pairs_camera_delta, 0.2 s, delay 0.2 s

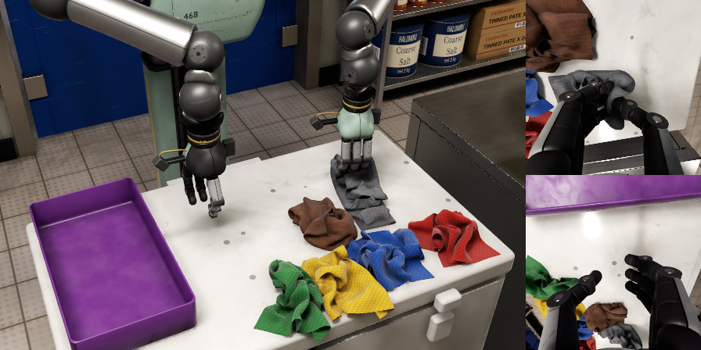R -106 53 1274, 0 79 61, -42 -55 72, 34, tips 0 -26 145, 23 25 147, 0 25 147, -23 25 147. L 191 -29 1444, -1 78 63, -15 -62 77, 4, tips 0 9 142, 23 -7 145, 0 -13 147, -23 -8 144. Base. Camera 1780, 0 -80 -60

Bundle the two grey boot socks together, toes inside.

R: grip=+1 thumb thumb_x=+0 thumb_y=+1 thumb_z=+0 index index_x=+0 index_y=+0 index_z=+0 middle middle_x=+0 middle_y=+0 middle_z=+0 ring ring_x=+0 ring_y=-1 ring_z=+0 | L: position x=+10 y=+9 z=-24 rotation rx=+6.4 ry=-6.6 rz=-3.0 grip=-4 thumb thumb_x=+0 thumb_y=-7 thumb_z=-3 index index_x=+0 index_y=+2 index_z=-1 middle middle_x=+0 middle_y=+6 middle_z=-3 ring ring_x=+0 ring_y=+2 ring_z=-1 | base forward=+0 left=+0 turn_left=+0.0
